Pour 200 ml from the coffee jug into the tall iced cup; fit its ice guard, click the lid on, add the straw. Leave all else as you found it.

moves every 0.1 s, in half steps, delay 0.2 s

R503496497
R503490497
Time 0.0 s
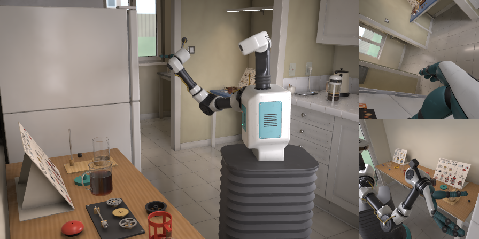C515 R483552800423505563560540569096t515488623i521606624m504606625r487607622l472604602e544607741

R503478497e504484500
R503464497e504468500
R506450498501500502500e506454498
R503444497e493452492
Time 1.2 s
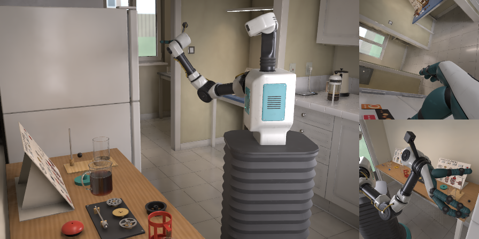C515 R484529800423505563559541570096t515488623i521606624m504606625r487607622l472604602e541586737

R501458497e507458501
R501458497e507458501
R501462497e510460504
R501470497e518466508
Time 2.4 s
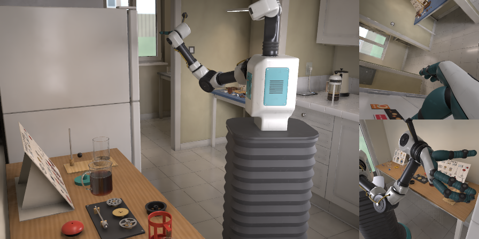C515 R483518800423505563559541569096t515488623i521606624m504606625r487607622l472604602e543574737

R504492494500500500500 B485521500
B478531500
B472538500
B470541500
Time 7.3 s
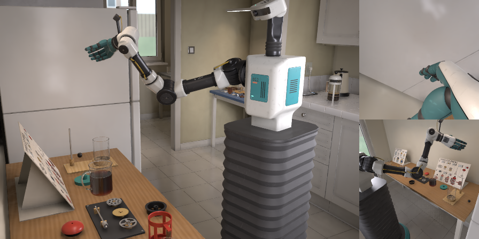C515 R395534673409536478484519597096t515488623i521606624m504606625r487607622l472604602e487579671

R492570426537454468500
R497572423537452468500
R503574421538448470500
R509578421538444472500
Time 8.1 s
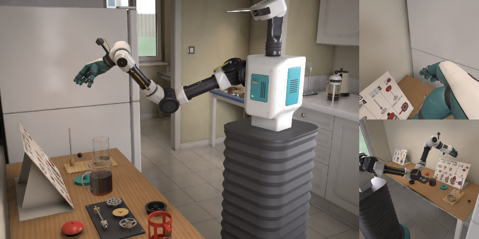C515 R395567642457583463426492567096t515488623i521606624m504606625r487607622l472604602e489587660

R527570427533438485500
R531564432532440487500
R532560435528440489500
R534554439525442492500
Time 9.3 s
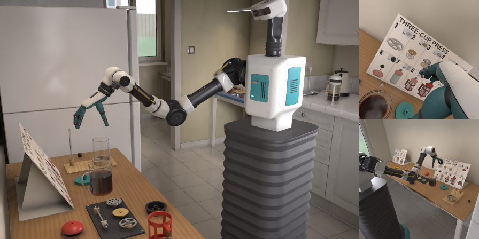C515 R412602608501600495409499458096t515488623i521606624m504606625r487607622l472604602e495597646

R511510485504484500500
R509504490
hold
R504496500500500500500
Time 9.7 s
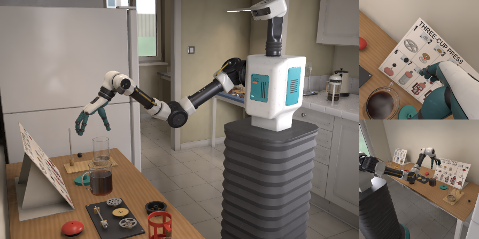C515 R414606604501600500416500445096t515488623i521606624m504606625r487607622l472604602e496598644

R504496500
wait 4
R506494500
R506492500
hold
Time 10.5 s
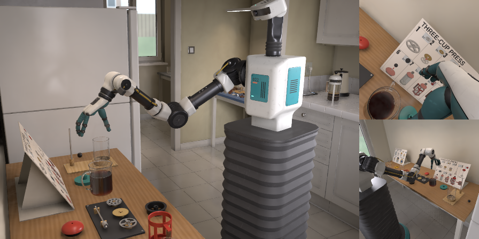C515 R414606604501600500417500445096t515488623i521606624m504606625r487607622l472604602e496598644

hold
hold
B501500499
B507502490
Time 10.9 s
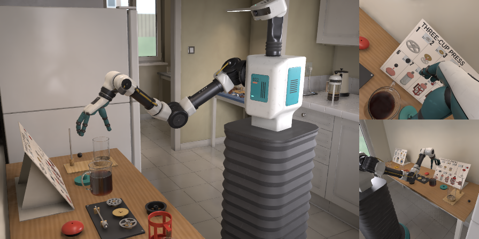C515 R415605604501600500417500445096t515488623i521606624m504606625r487607622l472604602e496598644

B517505475
B526507461
B531508454
B530508456
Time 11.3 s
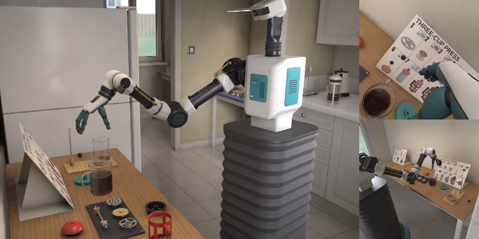C515 R411605611500600499413500451096t515488623i521606624m504606625r487607622l472604602e494598645

B523506466
B511503483
hold
hold
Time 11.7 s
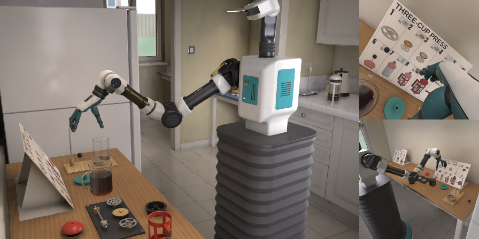C515 R403606619501600500409501459096t515488623i521606624m504606625r487607622l472604602e491598648

hold
hold
hold
hold
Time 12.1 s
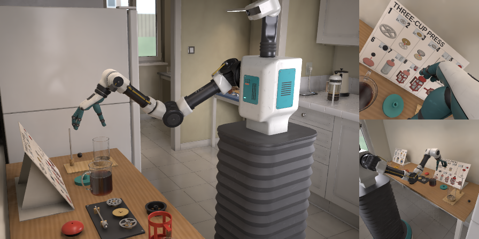C515 R405605621500600499409500459096t515488623i521606624m504606625r487607622l472604602e491598647

hold
hold
hold
hold
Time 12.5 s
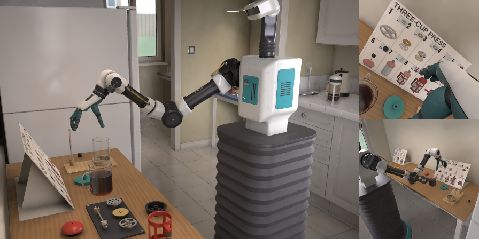C515 R404605620501600500409500459096t515488623i521606624m504606625r487607622l472604602e491598647

hold
Rt500497499i500504498m500501499
Rt499490495i500511494m500508496r500504498l500502499
Rt499483490i500519487m500516490r500511494l499507495
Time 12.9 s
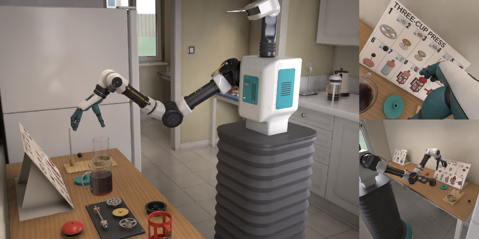C515 R404605620501600500409500459096t515487623i521606624m504606625r487607622l472604602e491598647

Rt501481486i500521485m500517488r500519487l499513490
Rt502486489m500515488r500519486l499514488
Rt501492493i500507493m500509492r500512490l498514486
Rt498497497m500505496r500506495
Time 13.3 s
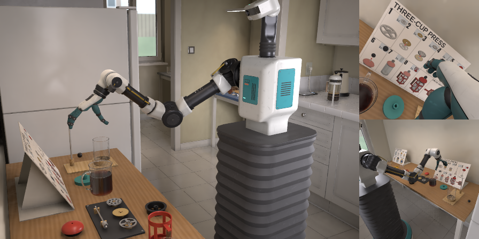C515 R404605620501600500409500459096t516467610i521627610m504625612r487625610l471616593e491598647

Rr500502498
R504496499500502500500t500500499r500499500
R508500493500510500500t501501501i500499501m500499501r500499500
R512504487500522500500t501501500i500501500m501500500r500498502l500499501
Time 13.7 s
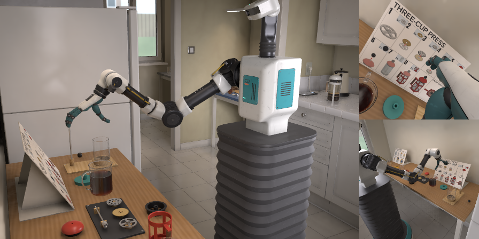C515 R404605620501600500409500459096t514464607i521629607m504630608r487630605l469624584e491598647

R513510480500532500500t500503502i500499501m500499500r500499501
R514510477501538502500t500502502i500497502m500497502r500498502l501499501
R516512476501538502500t500503502m500499501
R517512478502538499500t500501502i500497503m500498503r500498502l501500500
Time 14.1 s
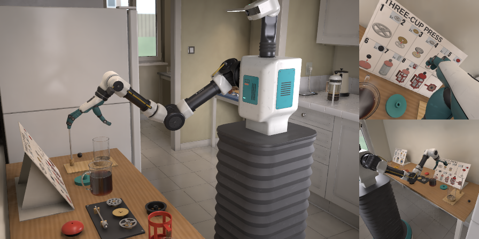C515 R406607617500600499402500478096t515466608i521628608m504629609r487628606l470622588e494602641

R515512479502538499500t500501501i500499501m499500500l500500499
R515512479500540500500t500507504i500496502m500497501r500498502l500500501
R516514476500540500500t500502502i500499500m500499500
R516514476500540500500t500503502i500498501m500498501r500498502l500499501
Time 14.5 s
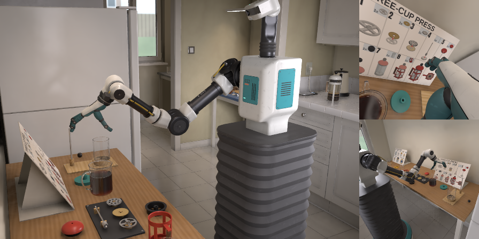C515 R408611613500600499400500505096t515469611i521625611m504627611r487626609l471620589e498604632

R514512477503538501500t500497499i500500502m500498503
R515510479503538501500t500499500i500501500m500501500r500497502l501499502
R517510478500538500500t500507505i500497502m500498501r500498501
R516512476500538500500t500503502i500498501m500498501r500497502l501498502
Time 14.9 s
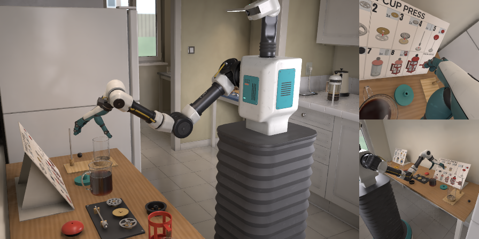C515 R411614608500600500405500532096t515470612i521624612m504625613r487624611l471620590e501604623

R514512477500538500500t500504502i500496503
R514512477502538499500t500496498i500498502m500498503r500498502l500499501
R515512479500538500500t500499500i500501500m500501500
R517516478500538500500t500504502i500498501m500498501r500498501l500498501
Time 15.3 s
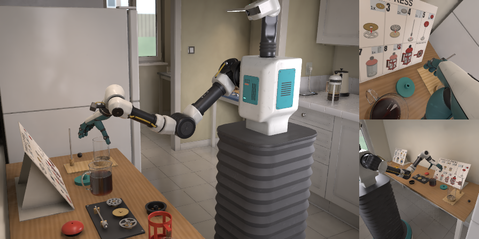C515 R414617604500600500418500557096t515474615i521620615m504623614r488621613l472617592e503602616

R515520479500540500500t500501501i500497502m500496503
R514524477500538500500t500504501m500498501r500499501
R511532485500528500500t500512505i500493504m500496502
R509536490500514500500t500501500i500499500m500499500
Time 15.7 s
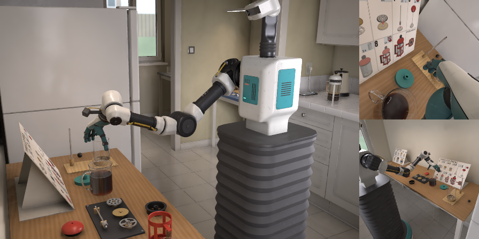C515 R416622599500600500436500577096t515475616i521618616m504620617r488619614l473613596e503598610

R506526498500506500500t500505502i500497501m500497501
R504510499t500494497i500503499m500500501
Rt500495498
hold
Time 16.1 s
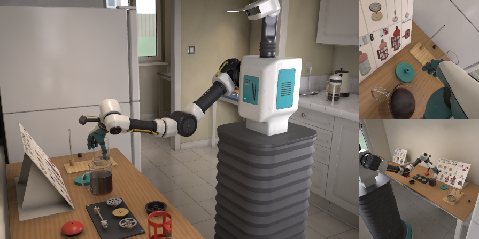C515 R417627598500600500442500581096t515481618i521615618m504618617r488619614l473613596e504598609

hold
R504520499500496500500
R502544499500494500500t500501501i500498501m500498501r500498501l499501499
R503564501t500503501m500499500
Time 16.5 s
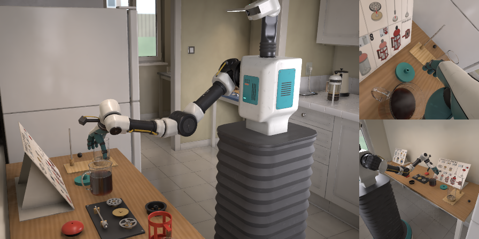C515 R417629598500600500441500581096t515476616i521618617m504619618r488619614l473613596e504599609

R503562501t500501501i500497502m500497502r500497502l499500500
R504558500t500502501i500499500m500501500
R504546499501500502500t500506502i500497501m500499500
R504528499t500501500i500500501m500499501
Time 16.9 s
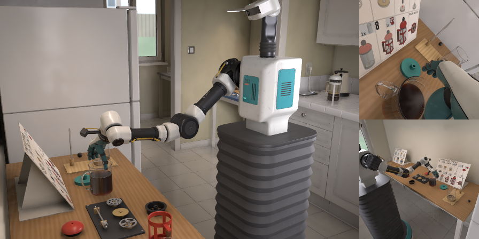C515 R417642598500600500440500580096t515478617i521615619m504617619r488616616l472610598e506602611

Rt500501501i500500501m500499501
Rt500506502i500497501m500497501
R503494501t500503502i500493504m500494503r500493504l500492505
Rt500508505i500489506m500489506r500487505l500486508
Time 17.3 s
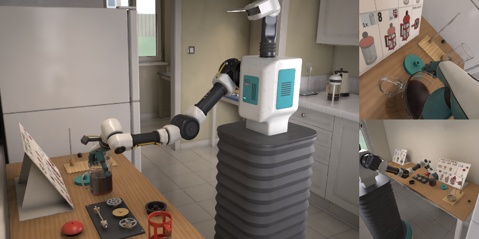C515 R417646598500600500440500580096t515482619i521613620m504615620r488616617l472610598e506603611

Rt500507504i500489505m500490505r500487504l500488507
Rt500509503i500497501m500489502r500489502l500494503
Rt500498499i500501500m500488501r500487500l500496502
Rm500488500r500488500
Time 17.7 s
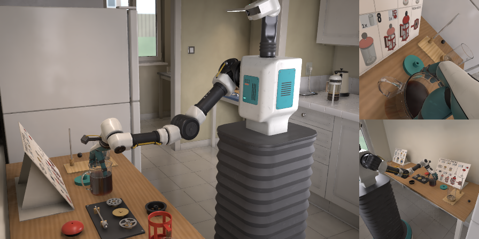C515 R417645598500600500440500580096t515486622i521607623m504603625r488601622l473595607e506603611

Rt500504501i500496501m500501500r500502500l500505498
Rt500520505i500490503m500501500r500507500
Rt500531505i499486504m500497500r500505500
Rt500532503i499486503m500491500r500497500
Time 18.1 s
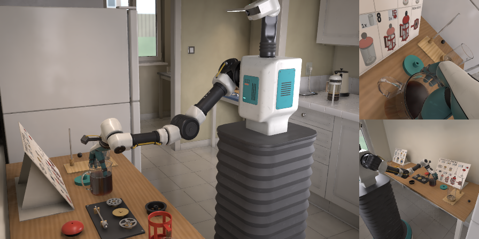C515 R417646598500600500440500580096t515488623i521605624m504599625r488598622l473597606e506603611

Rt500529503i499482504m500485499
Rt500528503i499478505l500496502
Rm501484500r500496500
Rt500530504m501485500
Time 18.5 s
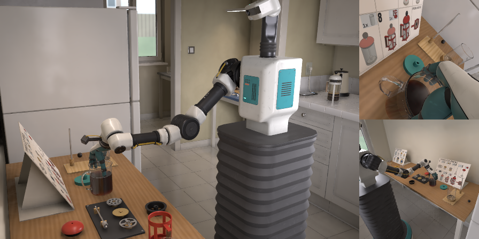C515 R417645598500600500440500580093t515493624i521605624m504599625r488597622l473597606e506603611

hold
Rt500534504i499482504m500488500
hold
hold
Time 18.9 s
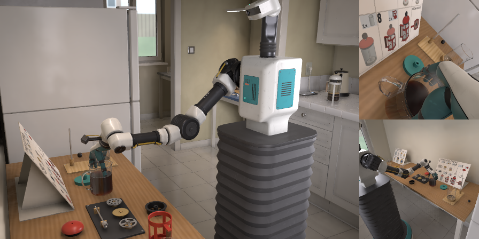C515 R417645598500600500440500580096t515489623i522605624m504598626r487595622l473594607e506603611

R502486499
R502474499
R502464499
R504458499
R506464498
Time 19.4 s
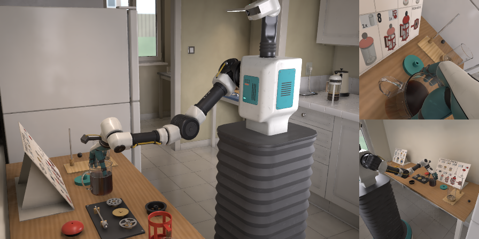C515 R417644598500600500440500580096t515490624i522605624m504598626r487596621l472594607e506602611

Rt499533503i498481504m501486499
hold
hold
Rr501496501
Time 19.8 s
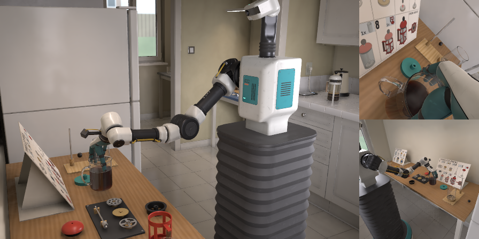C515 R417639598500600500440500580095t515492624i521605624m504598626r487596621l472594607e506602610

R503490501
R503478501
R504456500
R503434501500498500500r500498500
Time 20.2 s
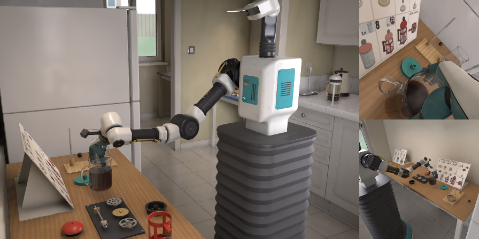C515 R417639598500600500440500580094t515493624i521604624m504598626r488596622l472594607e506602610

R501420504500496500500
R498426516502488499500
R492440533502476499500
R489462548500468500500
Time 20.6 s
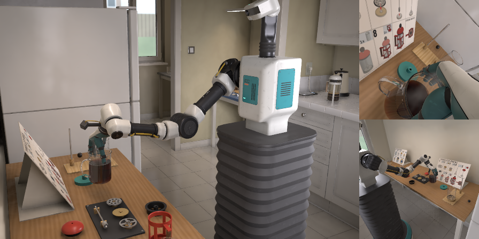C515 R416628599500600500438500578094t515493624i521604624m504598626r487596622l472594607e504600610

R487478553500466500500
R488490550500466500500
R487496548500464500500t498530503r501497500
R488498546500466500500
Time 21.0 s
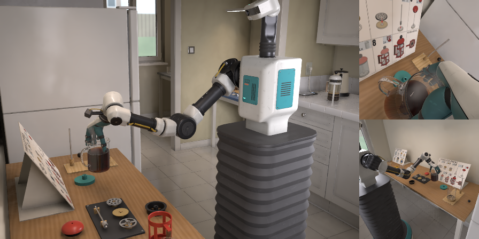C515 R414622608500600500423500563094t515493624i521604624m504598626r487596622l472594607e503605619

R489498548501466502500
R489496548501466502500
R488498550501466502500
R488498550498466501500
